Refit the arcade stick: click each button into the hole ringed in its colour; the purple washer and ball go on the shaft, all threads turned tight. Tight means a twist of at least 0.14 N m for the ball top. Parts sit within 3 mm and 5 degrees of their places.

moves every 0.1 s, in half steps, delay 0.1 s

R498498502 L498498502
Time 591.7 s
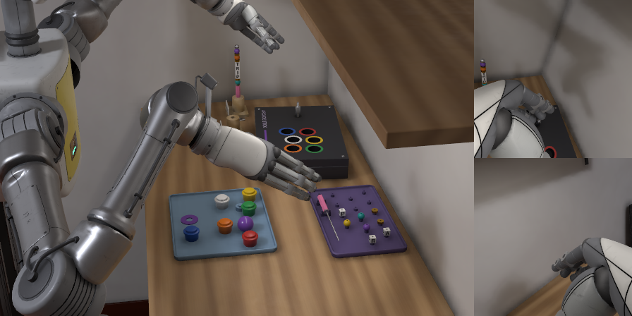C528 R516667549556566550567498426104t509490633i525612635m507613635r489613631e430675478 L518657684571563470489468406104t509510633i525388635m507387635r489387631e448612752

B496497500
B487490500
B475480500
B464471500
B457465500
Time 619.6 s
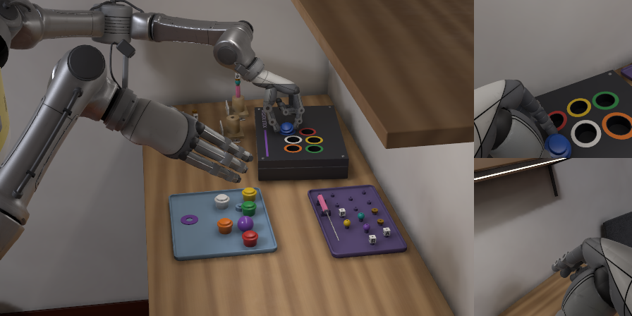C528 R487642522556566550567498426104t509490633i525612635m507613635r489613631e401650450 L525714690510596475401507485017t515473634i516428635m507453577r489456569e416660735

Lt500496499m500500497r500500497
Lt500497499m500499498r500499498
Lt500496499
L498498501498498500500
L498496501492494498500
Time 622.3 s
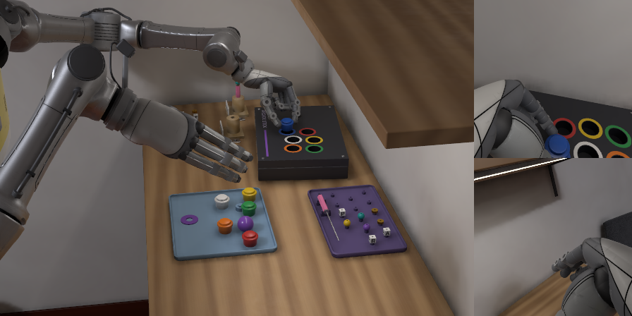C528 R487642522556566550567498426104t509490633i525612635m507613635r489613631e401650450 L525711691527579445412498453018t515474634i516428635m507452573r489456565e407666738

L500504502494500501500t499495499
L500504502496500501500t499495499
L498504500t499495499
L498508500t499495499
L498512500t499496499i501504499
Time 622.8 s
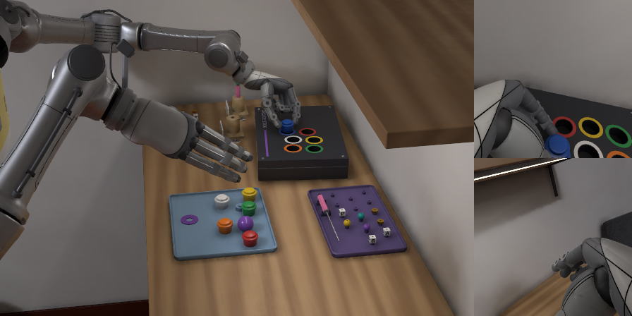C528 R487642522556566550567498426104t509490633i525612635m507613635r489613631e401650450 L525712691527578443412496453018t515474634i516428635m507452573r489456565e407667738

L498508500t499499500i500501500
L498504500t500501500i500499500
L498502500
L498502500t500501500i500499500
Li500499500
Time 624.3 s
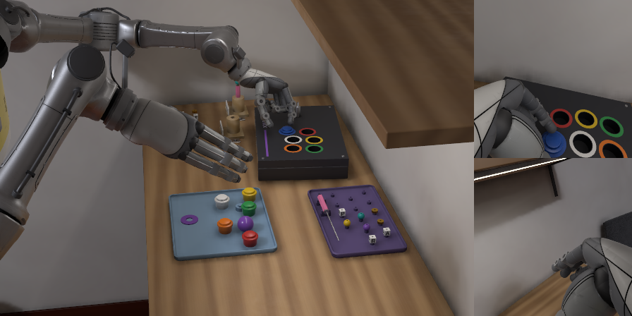C528 R487642522556566550567498426104t509490633i525612635m507613635r489613631e401650450 L520710689521579442412489453025t514478634i517421636m507453580r489457571e406666739

L493528496
L495538497i499500500
L497546497499502504500i498500500
L495550497
L493550494i497498501
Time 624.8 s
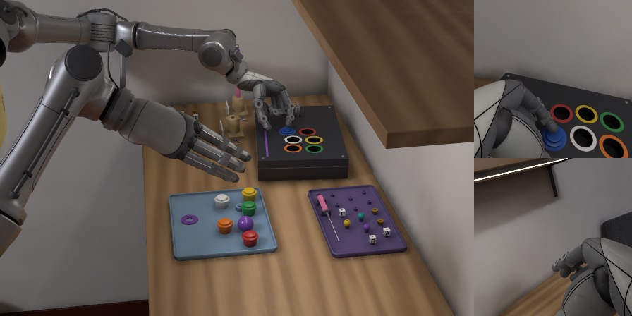C528 R486641522556566550567498426104t509490633i525612635m507613635r489613631e402650450 L520712690523578441412490453024t514478634i519423634m507453580r489457571e405667739

Li495497502
Li494496502
hold
L492546492t500502500i495492502
L492530492i494491502
L491512488i493490502
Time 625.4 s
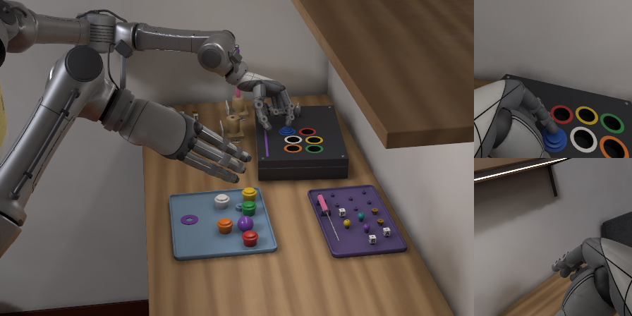C528 R486642522556566550567498426104t509490633i525612635m507613635r489613631e402650450 L520712690524578442412491453024t514478634i519424634m507453580r489457571e405668739

L485492468i493490501
L477476441498504508500i494491500
L467478412498510501500
L460482396499516496500i500502499
L456492389501518494500i502506499
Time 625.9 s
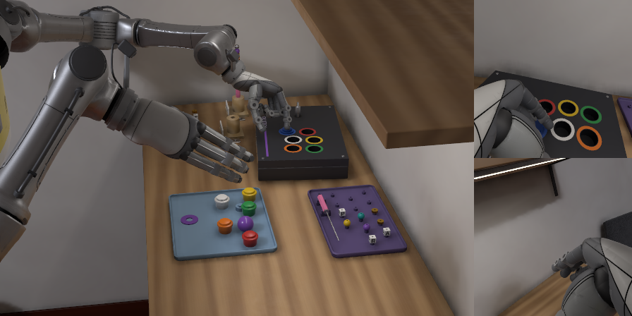C528 R487642522556566550567498426104t509490633i525612635m507613635r489613631e402650450 L516709679519578441411488455032t514480634i514412636m507453580r489457571e406665739

L458500390502518492500i502506499
L461508393500518492500i502504500
L462512399500518492500e517540471
L465516412499516494500
L470522425499512496500
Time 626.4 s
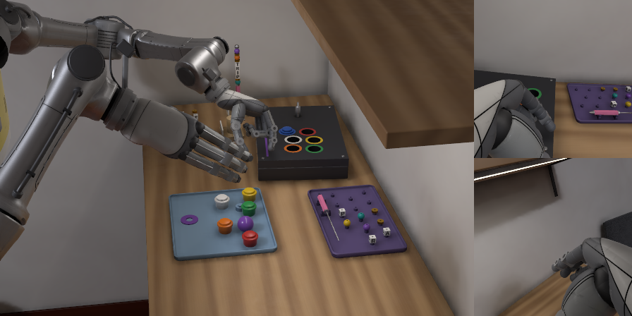C528 R487642522556566550567498426104t509490633i525612635m507613635r489613631e402650450 L505709651515578439405495470029t514480634i516418635m507453580r489457571e410672734

L477530441500506498500
L480538452
L488536471
L493528486
L497514497
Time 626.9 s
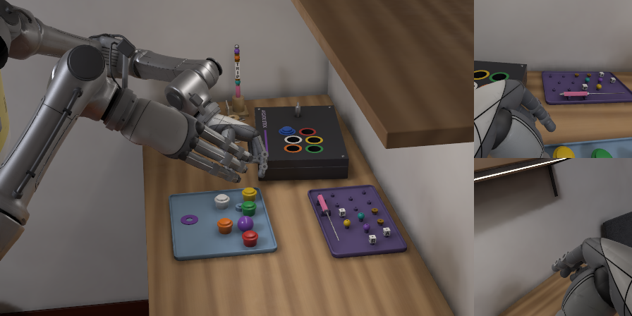C528 R487642522556566550567498426104t509490633i525612635m507613635r489613631e402650450 L500717636514578439403497475028t514480634i516418636m507453580r489457571e412681728

L498504501
hold
L498500501
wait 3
L499498504
hold
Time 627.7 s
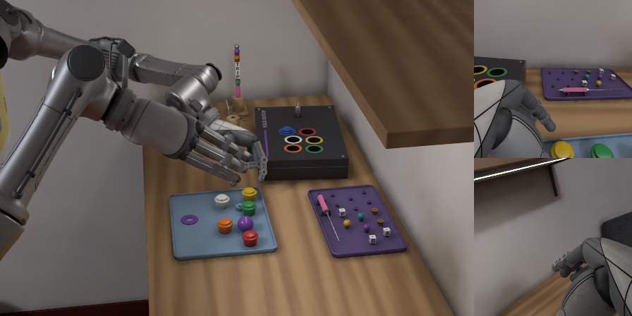C528 R487642522556566550567498426104t509490633i525612635m507613635r489613631e402650450 L500720635514578439403497475028t514480634i516418636m507453580r489457571e411682727

hold
hold
L499506494
L501514488
L503520488
L502520490t500499500i500502500
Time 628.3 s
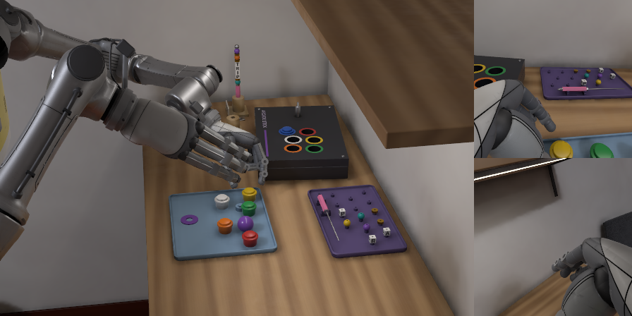C528 R487642522556566550567498426104t509490633i525612635m507613635r489613631e402650450 L500721634514578439403497475028t514480634i516418636m507453580r489457571e412683726

L499518494t501496500i500505500
L499512496i500505500
L499506498t501496500i500506500
L498502500t501496500i500506500
Li500506500
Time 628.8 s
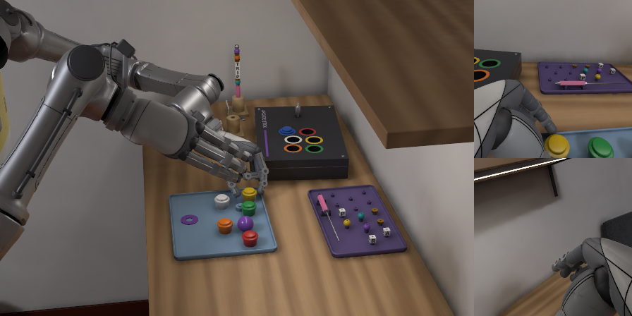C528 R487642522556566550567498426104t509490633i525612635m507613635r489613631e402650450 L501725632514578439403497475022t514476634i516423636m507453580r489457571e412685724

Lt501496500i500506500
Lt499500500i500502500
Lt500495499i500506498m500500499r500500499
L498496501t500492498i501508497m500500496r500500497
L498482501t501492498
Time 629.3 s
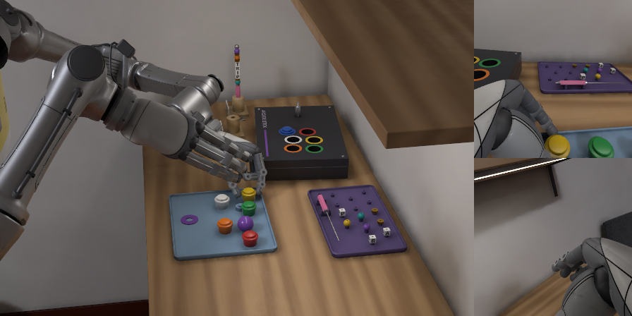C528 R487642522556566550567498426104t509490633i525612635m507613635r489613631e402650450 L500725633514578439403497475018t514475634i516428636m507453580r489457571e412685724

L501464502t501491498i501508498m500500496r500500497
L508440510t501491499i501508499m500500497r500500497
L517424524t501491499m500500497r500500497
L533424543500498500500t500492499m500500497r500500497
L549440563500492500500
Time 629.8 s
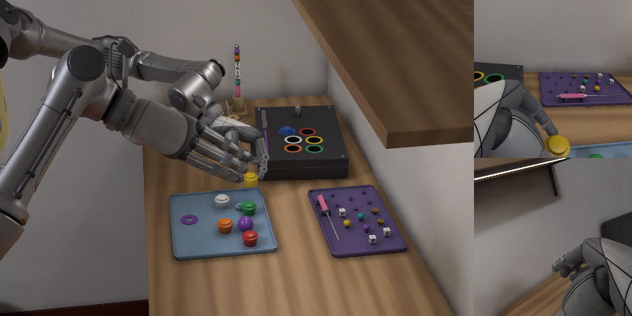C528 R487642522556566550567498426104t509490633i525612635m507613635r489613631e402650450 L502714635514578439403497475017t515474634i516429636m507453575r489457566e415679727

L560458576498486500500t500492498m500500497r500499497
L563472580498482500500e505482505
L565486581500482500500t500492498m500500497
L567492581500482498500t500492499m500499498r500499499
L565498581500482498500t500492499r500498499
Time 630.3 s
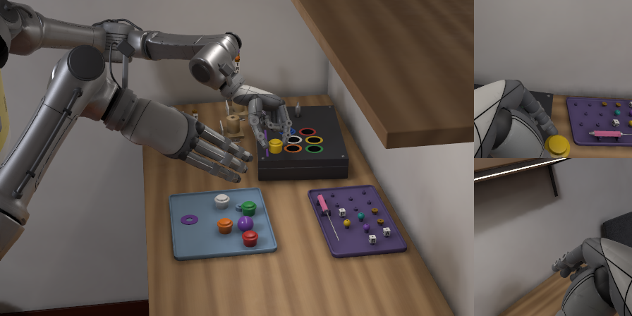C528 R487642522556566550567498426104t509490633i525612635m507613635r489613631e401650450 L518705653520578440407496464017t515474634i516429636m507453571r489456562e417671730

L562502580500480498500t500492499m500499499
L554502568500482498500t500491498
L546504558500484498500t500491498
L542510551t500491498
L535516545t500492498
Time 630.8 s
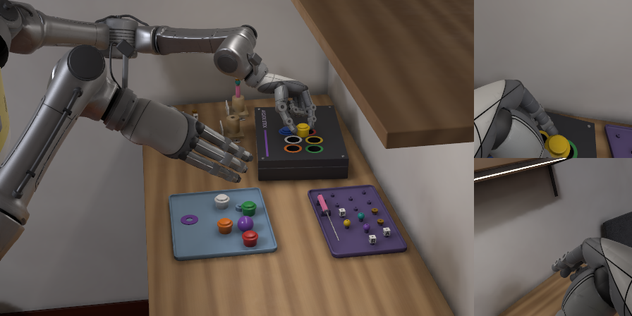C528 R487642522556566550567498426104t509490633i525612635m507613635r489613631e401650450 L534705672530577444413497450017t515474634i516429636m507452569r489454561e420668729

L522518530t500492498
L511516515500498500500t500492499
L503510505t500492499
L500502502t500492499
Lt500491498
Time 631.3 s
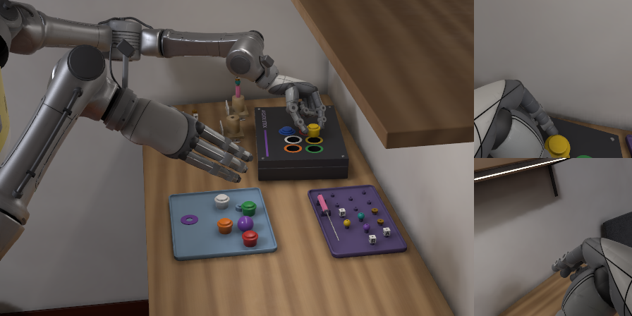C528 R487642522556566550567498426104t509490633i525612635m507613635r489613631e401650450 L540709679531577444414497449018t515474634i516429636m507452569r489454561e422669727

Lt500491498
Lt500491498
L500500500t500492498
L500504500t500492498
L500510498t500492498
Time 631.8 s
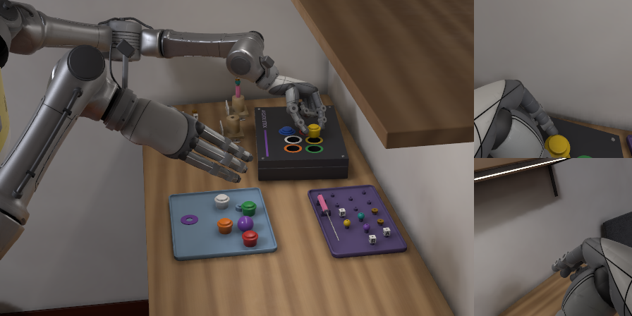C528 R487642522556566550567498426104t509490633i525612635m507613635r489613631e401650450 L541710679531577445414497448017t515474634i516429636m507452569r489454561e422669727

L498514500t500492498
L498514500t500492499
L498512501t500494499i501506498
L498508500t500498500i500502500
L498504500t500500499i500499500
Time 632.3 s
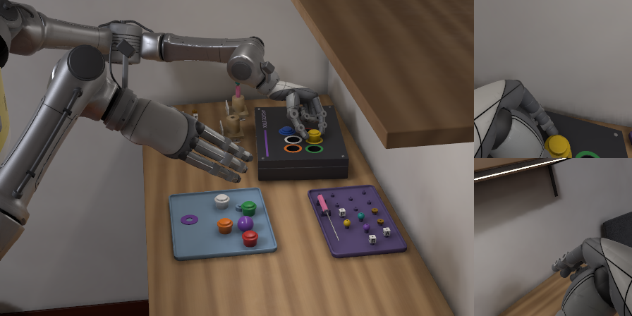C528 R487642522556566550567498426104t509490633i525612635m507613635r489613631e401650450 L541713679531577445414497448018t514474634i516429635m507452569r489454561e422671726

L498502501t500501500
L498500501i500499500
Lt500501500i500499500
Lt500503500i500497500
L498498500t499505500i500493500m500501503r500501503
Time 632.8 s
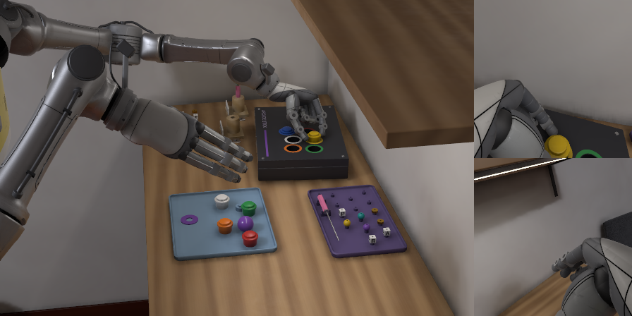C528 R487642522556566550567498426104t509490633i525612635m507613635r489613631e401650450 L541714679531577445414497448021t514476634i516427636m507452569r489454561e422671726

Lt499503500i500494500m500500506r500501505
Lt500501500m500502508r500501506
Lt500498500m499500507r500501506
L496490499i500500499m499500505r500502505
L494478499
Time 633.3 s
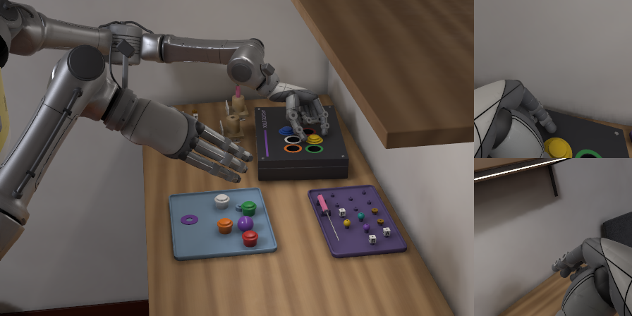C528 R487642522556566550567498426104t509490633i525612635m507613635r489613631e401650450 L541714679531577445414497448026t514478634i516420636m507453577r489455569e422671726

L485472494497500503500i500501500m500500502
L470480487492500515500r500500501
L465498484490500516500
L476514490493502511500
L487526495497502505500e498520491
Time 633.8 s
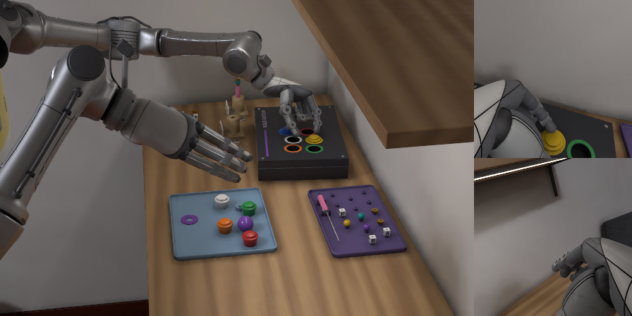C528 R487642522556566550567498426104t509490633i525612635m507613635r489613631e401650450 L535711676525577441415488448025t514478634i516421636m507453580r489457571e421669728

L494532499
L495542497
L495550497i498500500
L495552495
hold
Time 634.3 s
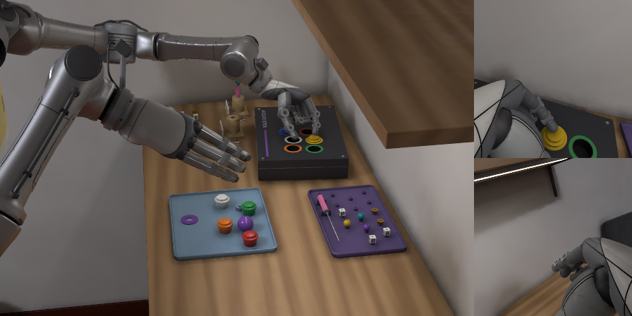C528 R486641522556566550567498426104t509490633i525612635m507613635r489613631e402650450 L535712677527576441415490449024t514478634i520422635m507453580r489457571e419671728

L494548492i496498501
Li495496502
Li494493502
L493536494t500503500i493488502
L493520496i493485503
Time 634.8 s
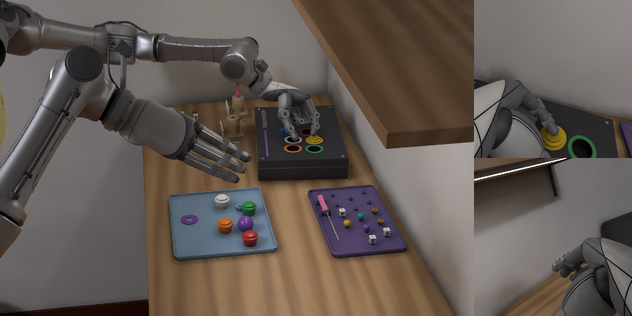C528 R486642522556566550567498426104t509490633i525612635m507613635r489613631e402650450 L535713676527576441415491449021t514478634i519428633m507453580r489457571e419672727

L487500485i492483502
L473480465i492482502
L458474441499506504500i493485500
L447478418500518498500i497494500
L439486408503526497500i501506499
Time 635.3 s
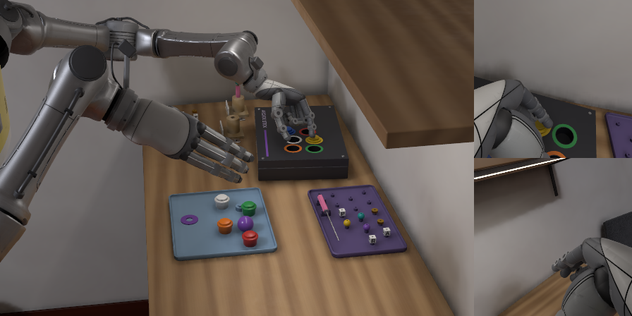C528 R487642522556566550567498426104t509490633i525612635m507613635r489613631e402650450 L529709667523577440414488451033t514480634i513409636m507453580r489457571e419670729

L438494406501526496500i503509499
L438500404501524494500i503509499e499524487
L438506404501522494500
L440508406501522494500
L442508413501526494500
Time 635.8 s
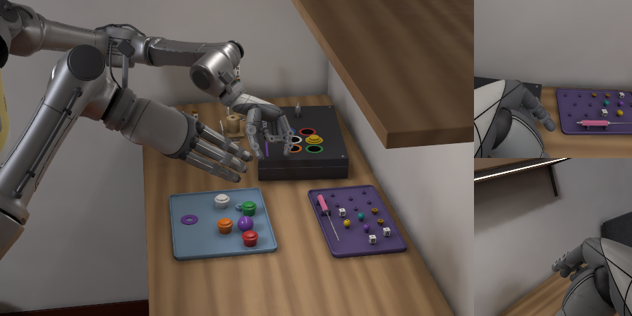C528 R487642522556566550567498426104t509490633i525612635m507613635r489613631e401650450 L513709642514577438405494470029t513481634i516418635m507453580r489457571e418673727

L448512422501524494500
L456516434501518496500
L464524444500510498500
L469534456
L477536468
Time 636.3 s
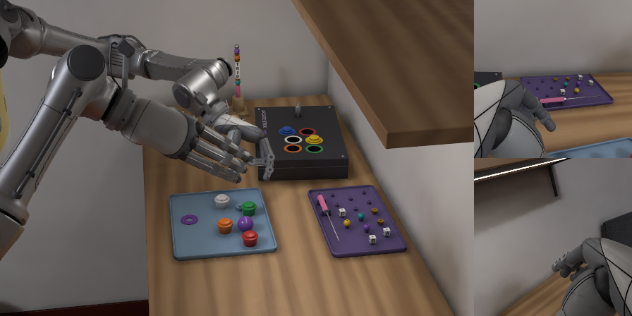C528 R487642522556566550567498426104t509490633i525612635m507613635r489613631e401650450 L502713624508578437401498485029t513481634i516418635m507453580r489457571e420679723

L487532485
L495520495
hold
hold
hold
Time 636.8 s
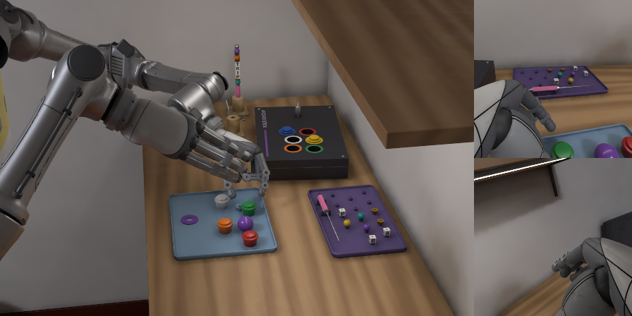C528 R487642522556566550567498426104t509490633i525612635m507613635r489613631e401650450 L499719621507578437401497485029t513481634i516418635m507453580r489457571e419684720

L499506496
L500514490
L503520488
L502520490i500501500
L499518494t501497500i500504500
L499514498
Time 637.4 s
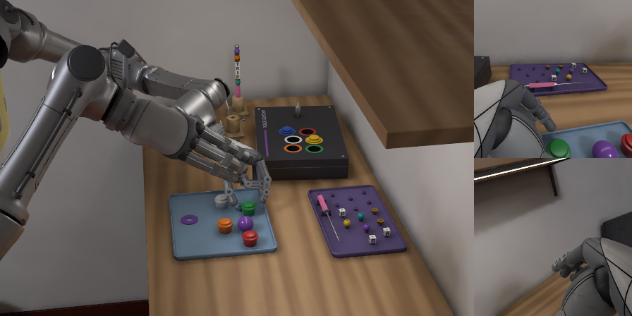C528 R487642522556566550567498426104t509490633i525612635m507613635r489613631e401650450 L500723618507578437401497485029t513481634i516418635m507453580r489457571e419686718

L498508500t501496500i500504500
Lt501496500i500504500
Lt501496500i500504500
Lt501496500i500504500
Lt501496500i500504500
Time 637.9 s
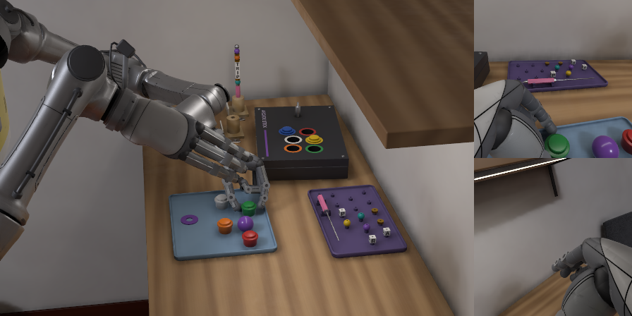C528 R487642522556566550567498426104t509490633i525612635m507613635r489613631e401650450 L500725618507578437401497485021t514475634i517424635m507453580r489457571e419687717

Lt501496500i500504500
Lt500499500i500501500
Lt500496499i500505499m500500499r500500499
Lt500493498i500508498m500500496r500500497
Lt500493498
Lt501492498i501508498m500500497r500500497
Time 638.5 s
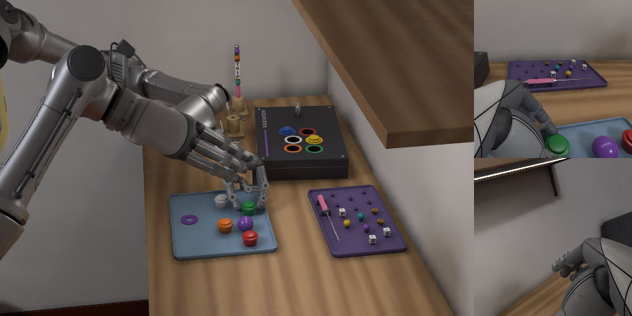C528 R487642522556566550567498426104t509490633i525612635m507613635r489613631e401650450 L500725618507578437401497485017t515473634i516427635m507453579r489457570e419687717

Lt500492499m500500497r500500497
Lt500492499m500500497r500500497
L498496501t500492499m500500497r500500497
L498484501t500492498m500500497r500499497
L501466504t500492498m500500497r500499497
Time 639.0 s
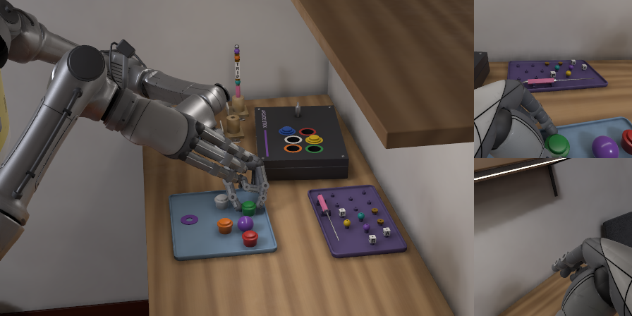C528 R487642522556566550567498426104t509490633i525612635m507613635r489613631e401650450 L500725618507578437401497485016t515472634i517427635m507453573r489456565e419687717

L510444517t500492498m500500497
L523434534t500492498m500499498r500499498e514462518
L539438554500494500500t500492499m500499498
L551452571498486500500t500492499r500499499
L560464580498482500500t500492499r500499499
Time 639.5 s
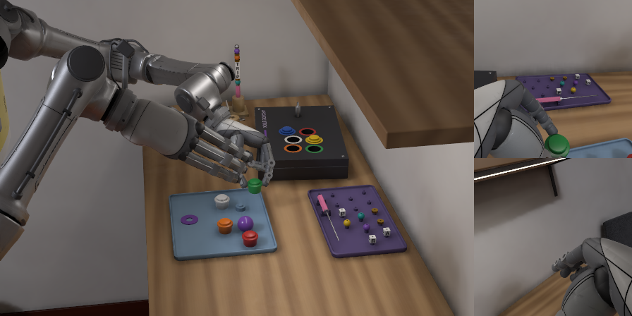C528 R487642522556566550567498426104t509490633i525612635m507613635r489613631e401650450 L505713624509578438401497483017t515472634i517427635m507452569r489455562e421679721

L563476584500480500500t500492498
L563484584500480500500t500492498
L563486584500482500500t500492498
L561488582500482498500t500492498
L560492579500480498500t500492498
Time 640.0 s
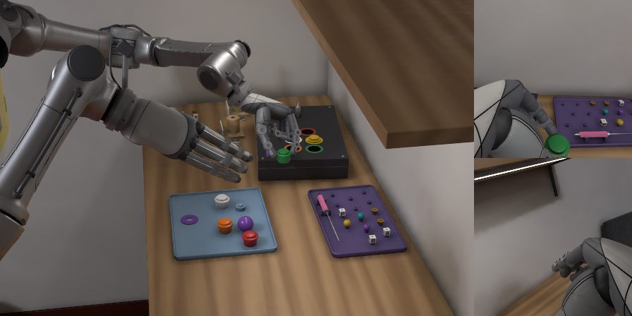C528 R487642522556566550567498426104t509490633i525612635m507613635r489613631e401650450 L522707645518577439405497468017t515472634i517427635m507452569r489454561e422672725

L551496571500480500500t500492498
L543498561500482500500t500492498
L537504552t500492499
L533510545t500492499
L523516532t500492499
